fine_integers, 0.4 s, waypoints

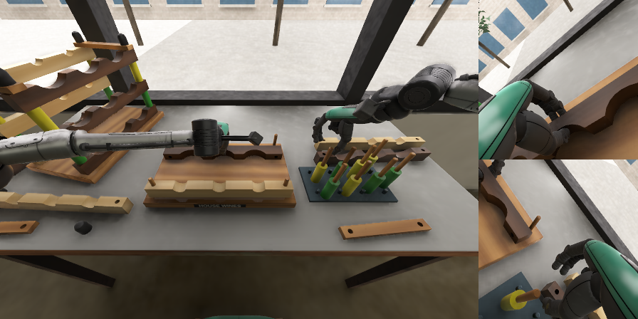R 567 -248 873, 0 0 -100, 90 43 0, 43, tips 15 17 124, 24 76 125, 6 76 125, -10 41 66, -22 39 59. L 617 49 814, 26 0 -97, -97 1 -26, 14, tips 15 -32 124, 23 -61 125, 6 -62 125, -10 -41 58, -21 -40 53. Base. Head 0 30. Camera 203 0 1182, 70 0 -71, 0 -100 0
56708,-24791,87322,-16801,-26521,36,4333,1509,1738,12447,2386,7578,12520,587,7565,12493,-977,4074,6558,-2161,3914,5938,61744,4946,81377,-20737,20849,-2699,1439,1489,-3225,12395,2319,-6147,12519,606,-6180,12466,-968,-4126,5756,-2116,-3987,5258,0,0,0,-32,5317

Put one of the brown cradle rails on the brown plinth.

56668,-24778,87376,-16802,-26522,34,4422,1510,1725,12367,2384,7577,12518,579,7555,12489,-979,4078,6573,-2142,3914,5940,56920,4927,83422,-20690,20973,-2672,0,1783,-5503,11525,2141,-4897,12059,554,-5138,12009,-1051,-4159,5684,-2102,-4057,5170,11,-58,-2,-43,5313
